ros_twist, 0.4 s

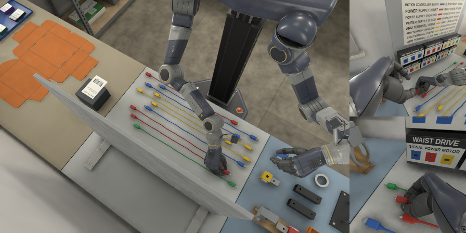R 497 254 16, -1 60 -80, 100 1 -1, 4, tips 15 33 125, 16 59 126, 6 44 74, -10 40 66, -21 39 60. L 417 364 277, -2 -62 -79, -96 24 -17, 12, tips 15 -28 124, 16 -65 125, 6 -44 74, -10 -40 66, -22 -39 60. Base. Camera 739 180 1056, -31 -23 -92, -54 84 -3

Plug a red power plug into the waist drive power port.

right_twist: {linear: {x: 0.000, y: 0.000, z: 0.000}, angular: {x: 0.00, y: 0.00, z: 0.00}}
right_gripper: {position: 0.000}
right_thumb: {thumb_x: 0.003, thumb_y: 0.040, thumb_z: -0.015}
right_index: {index_x: 0.005, index_y: -0.035, index_z: -0.015}
right_middle: {middle_x: 0.000, middle_y: 0.000, middle_z: -0.008}
right_ring: {ring_x: 0.000, ring_y: 0.000, ring_z: -0.005}
right_little: {little_x: 0.002, little_y: 0.000, little_z: -0.008}
left_twist: {linear: {x: 0.000, y: 0.000, z: 0.000}, angular: {x: 0.00, y: 0.00, z: 0.00}}
left_gripper: {position: 0.012}
left_thumb: {thumb_x: 0.000, thumb_y: 0.000, thumb_z: 0.000}
left_index: {index_x: 0.000, index_y: 0.000, index_z: 0.000}
left_middle: {middle_x: 0.000, middle_y: 0.000, middle_z: 0.000}
left_ring: {ring_x: 0.000, ring_y: 0.000, ring_z: 0.000}
left_little: {little_x: 0.000, little_y: 0.000, little_z: 0.000}
cmd_vel: {linear: {x: 0.000, y: 0.000}, angular: {z: 0.000}}
